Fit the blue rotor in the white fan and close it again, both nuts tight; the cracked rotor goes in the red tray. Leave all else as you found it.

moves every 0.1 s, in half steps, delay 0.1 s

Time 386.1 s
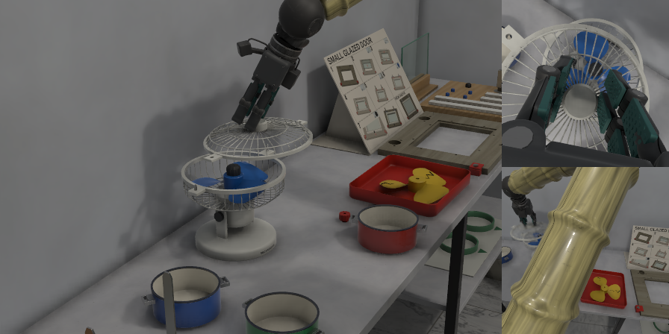C522 R500631633455588512526501597040e629542674

R454532533502480507500
R473526515
R490512503502498501500
hold
hold
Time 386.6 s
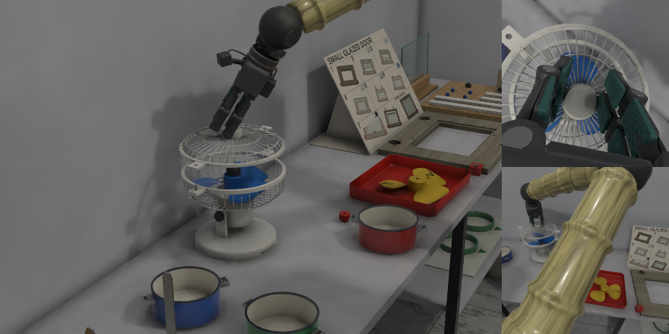C522 R489638642449586505510500600040e625552681

hold
hold
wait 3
R500500497
hold
R501498498
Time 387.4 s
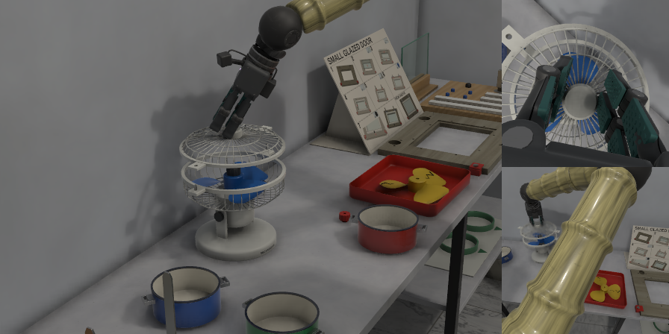C522 R489638642449586505510500600040e624552681

hold
R501504498
R501514498
R498526499
R498536499
